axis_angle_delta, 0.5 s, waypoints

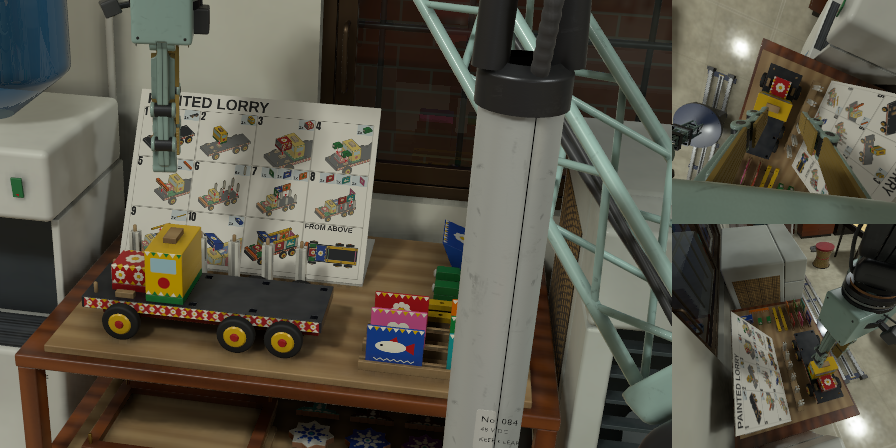R 697 666 283, 0 1 -100, 97 23 1, 63. Camera -606 243 756, 91 12 -40, 15 -99 4

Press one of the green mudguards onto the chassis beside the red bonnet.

position: 6.6 -16.7 -6.8; rotation: 0.01 0.02 1.00 30.3
